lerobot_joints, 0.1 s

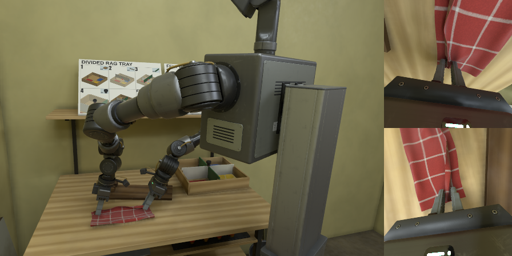R joints 55 0 -98 67 -35 -26 78, 498 106 21, 23 42 -88, 87 -49 0, 16. L joints 71 16 -118 57 -57 -13 17, 593 277 21, 13 23 -97, -87 50 0, 16. Torso joints 869. Base. Camera -350 705 614, 68 -70 -22, -71 -70 4
{"right_j1.pos": 55.1, "right_j2.pos": 0.4, "right_j3.pos": -98.4, "right_j4.pos": 67.4, "right_j5.pos": -35.4, "right_j6.pos": -26.2, "right_j7.pos": 78.1, "right_grip.pos": 15, "left_j1.pos": 71.0, "left_j2.pos": 15.5, "left_j3.pos": -117.7, "left_j4.pos": 56.9, "left_j5.pos": -57.2, "left_j6.pos": -13.4, "left_j7.pos": 16.9, "left_grip.pos": 15, "t1.pos": 868.9, "forward.pos": 0.0, "left.pos": 0.0, "turn_left.pos": 0.0}

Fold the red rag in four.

{"right_j1.pos": 55.4, "right_j2.pos": 0.5, "right_j3.pos": -98.2, "right_j4.pos": 66.8, "right_j5.pos": -35.4, "right_j6.pos": -25.6, "right_j7.pos": 77.8, "right_grip.pos": 15, "left_j1.pos": 70.8, "left_j2.pos": 14.6, "left_j3.pos": -117.8, "left_j4.pos": 55.0, "left_j5.pos": -57.1, "left_j6.pos": -12.6, "left_j7.pos": 16.2, "left_grip.pos": 15, "t1.pos": 869.0, "forward.pos": 0.0, "left.pos": 0.0, "turn_left.pos": 0.0}
